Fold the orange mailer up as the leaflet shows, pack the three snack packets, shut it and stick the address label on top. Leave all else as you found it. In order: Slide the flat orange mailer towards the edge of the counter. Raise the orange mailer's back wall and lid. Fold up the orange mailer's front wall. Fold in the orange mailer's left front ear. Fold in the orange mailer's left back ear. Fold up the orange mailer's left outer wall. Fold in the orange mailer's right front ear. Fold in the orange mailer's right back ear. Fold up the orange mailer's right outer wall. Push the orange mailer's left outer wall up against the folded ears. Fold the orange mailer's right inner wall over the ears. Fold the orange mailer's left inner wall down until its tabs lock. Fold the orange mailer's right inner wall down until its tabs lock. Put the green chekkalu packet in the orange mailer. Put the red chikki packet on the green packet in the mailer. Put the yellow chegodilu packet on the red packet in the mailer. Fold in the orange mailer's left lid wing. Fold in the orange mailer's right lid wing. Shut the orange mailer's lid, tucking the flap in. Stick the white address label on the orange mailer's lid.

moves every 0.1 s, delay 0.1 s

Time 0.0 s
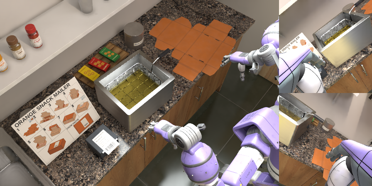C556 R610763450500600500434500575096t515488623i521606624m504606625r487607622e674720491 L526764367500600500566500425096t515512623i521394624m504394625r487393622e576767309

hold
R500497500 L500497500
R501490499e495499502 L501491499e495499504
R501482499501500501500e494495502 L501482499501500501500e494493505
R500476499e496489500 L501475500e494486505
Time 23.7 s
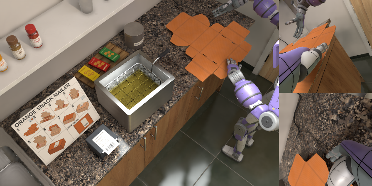C556 R630811617413510452479581555096t515488623i521606624m504606625r487607622e723796567 L640845506503598521483521404029t556397574i526359600m505346602r482355597e660801405

R493503509482504500500 L499505500i500500499
R491502507482504500500 L499505500r500501502
R486503496489503500500
R481503483 Li500499499r500501502
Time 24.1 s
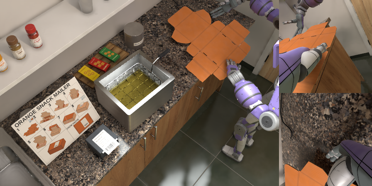C556 R626811620410496456481593532096t515488623i521606624m504606625r487607622e717791570 L640847506503598521483521404028t556396574i527360602m505347602r482355596e660801405

R478503476 L500501500i500496495
R478501475
R478501475
R479500477e496505491 L500500500
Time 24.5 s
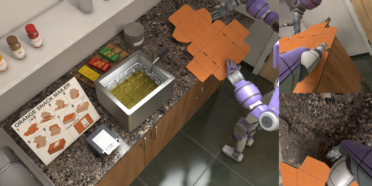C556 R617812612410495457481594529096t515488623i521606624m504606625r487607622e713794565 L640847506503598521483521404028t556396574i526360601m504347602r483354597e660801405

R487499486 L500495500
L500489501
L496481504r499501501
L492475509500499500500
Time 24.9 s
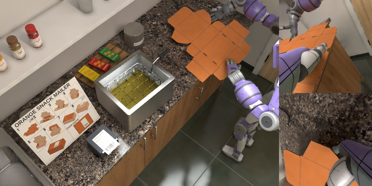C556 R612812605410495457481594530096t515488623i521606624m504606625r487607622e712796563 L640845506503598521483521404028t556396574i526360601m504347602r483355598e660801405

L487479517501493500500m500499499r500500499
L485488525502487499500r500499499
R500500500 L485494530503485499500e515518531
L485498530503484500500
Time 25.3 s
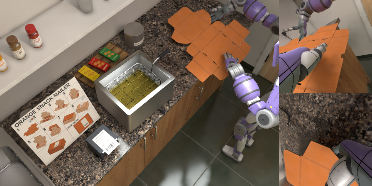C556 R612812605410495457481594529096t515488623i521606624m504606625r487607622e712796563 L635837513502598522493522403028t556396574i526360601m504346602r482356598e658804412

L487504524502487501500
Ri500499500 L490510517501491501500
Ri500497501 L493515511501495501500
R500500500i500496501 L496518505501498500500
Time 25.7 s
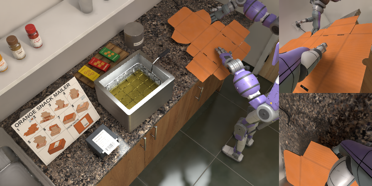C556 R612812605410495457481594529096t515488623i521606624m504606625r487607622e712795563 L629838524497597525511525404028t556396574i526360601m504346601r482355597e664810424

Ri500495501 L497521503
Ri500495501 L497521502m500501501
Ri500494502 L498516501i500498497m500502503
Ri500493502 Lm500504504r500502502
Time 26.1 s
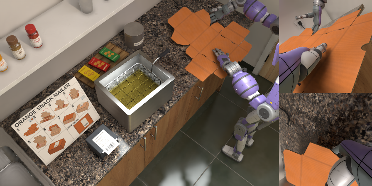C556 R612812605410495457481594529096t515488623i521601625m504606625r487607622e712795563 L627845526496596528513528405031t556396574i527357597m505344599r482353596e665810424

Ri500492502 Li500501500m499504505
Ri500495501 L500508499i500504503m499505506
Li500501500r500504504
R500498499501499501500 Li500504503m499506507
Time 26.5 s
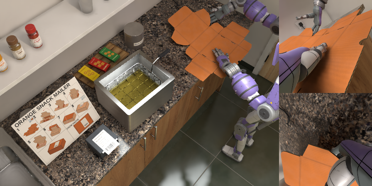C556 R612812605410495457481594529096t515488623i521596626m504606625r487607622e712795563 L627846526496595530513530406032t556396574i527355596m505343598r483353595e665810424

R502492494507495503500 Li500501499r499504504
R505485489514491505500 Li500504503m499507508
R506483486517488507500 Li500501498m499508508r499504504
R507485485517487507500 Li500503501m500508509
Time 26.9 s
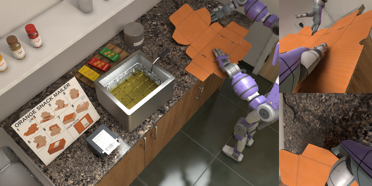C556 R613809603413497450475589538096t515488623i521597626m504606625r487607622e714796563 L627846526496595531513531406032t556396574i527356596m504344599r482354595e665810424

R510489484518487507500i499496501 Li501501498r500506507
R512492483518487507500 Li501498495r501507508
R515498483517487507500i499495501 Li501500499m501509510
R516501482516487507500 L501506498495500499500i501498499m501510511r501504506
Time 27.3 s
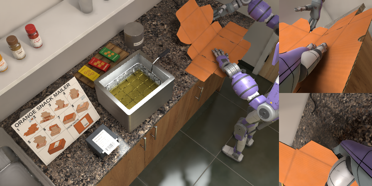C556 R618805596424504435458574553096t515488623i521597626m504606625r487607622e719799562 L627846526495595530513530406032t556396574i527356593m503344599r481354596e665810424

R516503482517486507500i499495501 Li500501505
R516503483517487507500 Li499502505m501511511r501505506
R517504483516487508500 L501507498m501511512r501505505
R518505483515487509500 Li500501501m501511512r501504504
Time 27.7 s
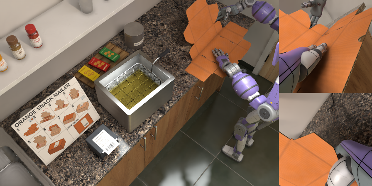C556 R626806588437515424440553560096t515488623i521596627m504606625r487607622e726801560 L627846526495595530514530406032t556396574i527355595m504345600r482354597e665810424

R519507483515487510500i499497500 Li500501502
R519510484514487511500 Lm501512512r501504505
R519510486514486511500i499497501 Li499501502m501511512
R518510488514486510500i499497501 Lm501512512
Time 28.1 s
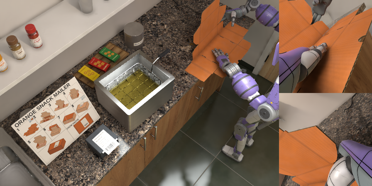C556 R634809581449524418423530557096t515488623i521596626m504606625r488607622e733804557 L627846526495595530514530406031t556396574i527355596m504345600r482355597e665810424

R516508492514486509500i499495501 Li499502501r500503504
R515506494514485507500i499496501 Lm501512512
R513505496514484505500 Li499502502m501512512r501504505
R511504497514483502500i499497500 Li500501500
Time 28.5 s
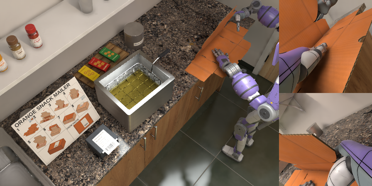C556 R642813576463536415410507543096t515488623i521597626m504606625r488607622e736804557 L627846526495595530514531406030t556396574i527356597m504346601r482355598e665810424

R510504498515483501500i499497500 Lm501512512r501504503
R510504498516484501500i500498500 Li500500499r501504504
R509504498516485501500 Li499500499m501512511r500503502
R508504498516485501500i500496501 Li499500498r500504503
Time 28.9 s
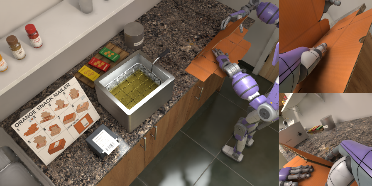C556 R648816575484557419402496517096t515488623i520599626m504606625r488607622e735799564 L627845526495595530514531406030t556396574i527357597m504346602r482356598e665810424

R507505498516485501500i500495501 Li500499497
R506506498517485501500 Li500499496m501512512r501504504
R507506498517485501500 Li500498495m501513512r501505504
R507506498516486501500i500495501 L502507496i500497494r501504504
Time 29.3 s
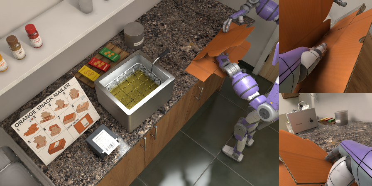C556 R651818575498573432400493496096t515488623i520598626m504606625r488607622e734797567 L627846526495595530513531406031t556396574i527356596m504346601r482356597e665810424

R505505498511491501500i500493502 L504499492i500500499m501513513
R502504498505496500500 L503492486i500502503m501514513r500503503
R501504499 L493492475496502499500i500502504r500503503e492493483
R501504499501499499500 L482495465497505499500i500502504r500499500e480486471
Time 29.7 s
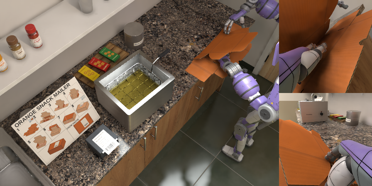C556 R653820575504583445402492482096t515488623i522600626m504606625r488607622e735796569 L628843524495596528513529405029t556396574i527355593m505350606r483359600e666810422

R501504498501499499500 L475498458498507499500m499506505r499498499e471479464
R501505498502499499500 L472500457498507499500i500501501m498504504r499497498
L470500458498507499500m498502503r499497497
R502505498502499498500i498493501 L468499460499507500500m498502502r500498498
